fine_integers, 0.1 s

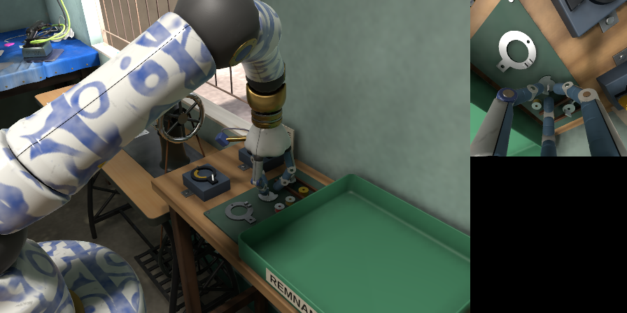R 587 95 38, 0 -1 -100, 95 30 0, 19, tips 0 -18 146, 15 9 146, -15 9 146. Base. Camera 47 -451 588, 54 65 -53, 75 -66 -5
58704,9481,3775,18531,25274,-87,1858,0,-1755,14635,1488,869,14627,-1473,867,14625,0,0,0

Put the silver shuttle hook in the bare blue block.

58716,9486,2948,18528,25264,-81,1925,0,-1749,14636,1505,849,14602,-1498,863,14604,-5,6,1
